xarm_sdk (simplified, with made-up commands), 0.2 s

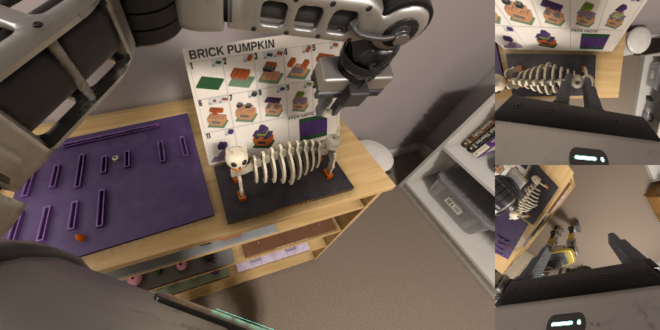R 316 -250 553, 0 0 -100, 0 -100 0, 110. L 509 -33 215, 31 12 -94, 36 -93 0, 22. Base. Head 17 53. Camera 111 21 507, 58 17 -80, 29 -96 0
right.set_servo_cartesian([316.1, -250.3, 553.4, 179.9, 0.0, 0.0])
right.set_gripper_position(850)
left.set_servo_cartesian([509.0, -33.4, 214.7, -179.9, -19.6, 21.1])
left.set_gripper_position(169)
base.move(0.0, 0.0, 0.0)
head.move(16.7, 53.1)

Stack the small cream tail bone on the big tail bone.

right.set_servo_cartesian([316.1, -250.5, 553.3, 180.0, 0.0, 0.0])
left.set_servo_cartesian([515.4, -65.3, 214.1, -180.2, -20.0, 19.0])
left.set_gripper_position(0)
